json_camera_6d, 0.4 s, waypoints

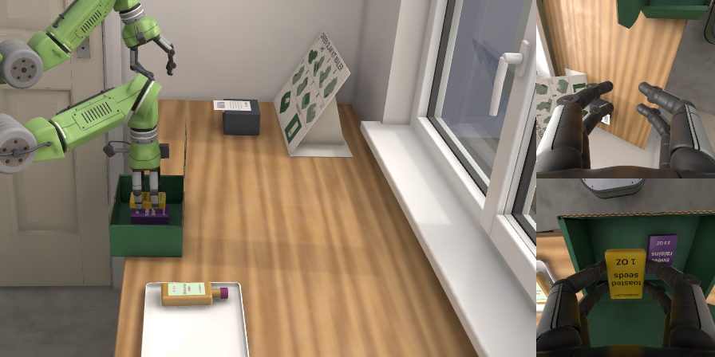R -275 45 1697, -2 88 47, -9 -47 88, 46, tips 18 -30 147, 18 32 146, -18 32 146, -18 -31 146. L -279 -274 1897, 33 80 50, -92 38 0, 35, tips 18 25 146, 18 -25 147, -18 -26 146, -18 26 147. Base. Camera 954, 7 -88 -47
{"right": {"position": [-0.275, 0.045, 1.697], "rotation": [-0.996, 0.027, -0.084, -0.086, -0.467, 0.880], "gripper": 0.046, "thumb": [0.018, -0.030, 0.147], "index": [0.018, 0.032, 0.146], "middle": [-0.018, 0.032, 0.146], "ring": [-0.018, -0.031, 0.146]}, "left": {"position": [-0.279, -0.274, 1.897], "rotation": [0.187, 0.463, -0.867, -0.924, 0.382, 0.005], "gripper": 0.035, "thumb": [0.018, 0.025, 0.146], "index": [0.018, -0.025, 0.147], "middle": [-0.018, -0.026, 0.146], "ring": [-0.018, 0.026, 0.147]}, "base": [0.000, 0.000, 0.000]}

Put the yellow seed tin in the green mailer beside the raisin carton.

{"right": {"position": [-0.279, 0.105, 1.728], "rotation": [-0.996, 0.027, -0.082, -0.086, -0.467, 0.880], "gripper": 0.032, "thumb": [0.018, -0.017, 0.143], "index": [0.018, 0.012, 0.141], "middle": [-0.018, 0.010, 0.141], "ring": [-0.018, -0.011, 0.141]}, "left": {"position": [-0.279, -0.273, 1.897], "rotation": [0.187, 0.464, -0.866, -0.924, 0.382, 0.005], "gripper": 0.034, "thumb": [0.018, 0.025, 0.146], "index": [0.018, -0.025, 0.147], "middle": [-0.018, -0.026, 0.146], "ring": [-0.018, 0.026, 0.146]}, "base": [0.000, 0.000, 0.000]}
